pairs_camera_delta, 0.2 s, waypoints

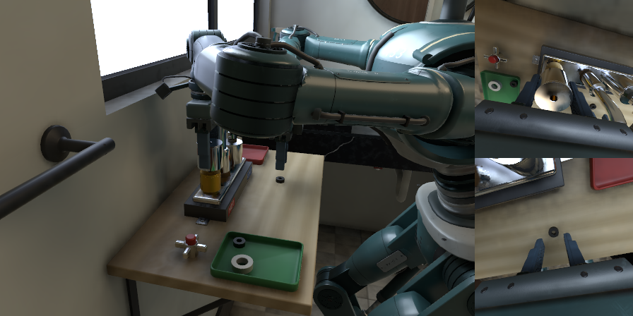R 107 8 861, 0 92 38, 25 -37 89, 36. L -55 -3 706, 0 93 38, 25 -37 90, 50. Base. Camera 392, 1 -92 -38

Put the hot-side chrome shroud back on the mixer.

R: position x=+0 y=+0 z=+0 | L: position x=+0 y=+4 z=+2 rotation rx=+0.1 ry=-0.3 rz=-0.5 grip=-10 | base forward=+0 left=+0 turn_left=+0.0
